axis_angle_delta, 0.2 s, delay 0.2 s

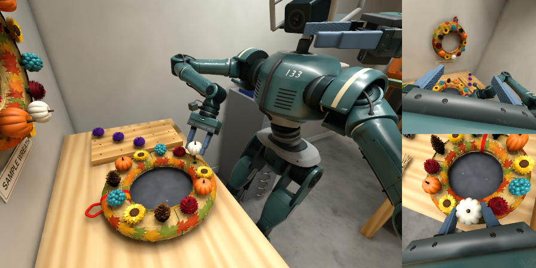R 407 -29 93, 49 27 -83, 49 -87 0, 51. L 309 218 471, 71 -70 -7, -70 -71 12, 110. Base. Camera 649 443 473, -42 -75 -51, -89 46 5

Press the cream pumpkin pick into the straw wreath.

right position: -0.1 0.0 -3.0; gripper: 4.1
left position: 0.0 0.0 0.0
base: 0.0 0.0 0.0
